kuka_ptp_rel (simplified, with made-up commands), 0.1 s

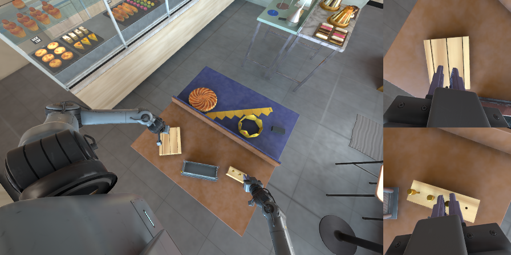R joints 31 29 -71 63 -22 -13 43, 506 -135 92, 37 40 -84, 73 -68 0, 12. L joints -19 59 -20 106 -40 -48 122, 300 427 173, 20 16 -97, 62 -78 0, 17. Torso joints 712. Base. Camera 199 45 1022, 27 31 -91, 75 -66 0

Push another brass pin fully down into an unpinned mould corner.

R: PTP_REL {A1 0.09, A2 1.55, A3 0.71, A4 3.34, A5 -1.18, A6 -1.65, A7 1.01}
R: GRIP(7.5)
